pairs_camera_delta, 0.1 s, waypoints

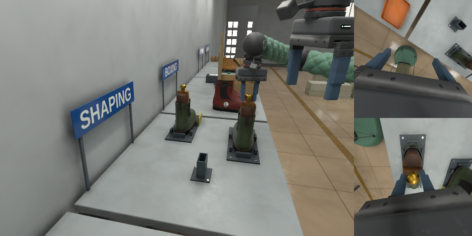R 291 -82 951, 0 94 35, -100 -1 2, 37. L 259 -64 457, 0 94 35, -11 -35 93, 110. Camera 502, 0 -94 -35

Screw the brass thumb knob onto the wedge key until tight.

R: position x=+0 y=-1 z=+0 rotation rx=+0.1 ry=-27.5 rz=-10.6 grip=-1 | L: position x=+0 y=+0 z=+0
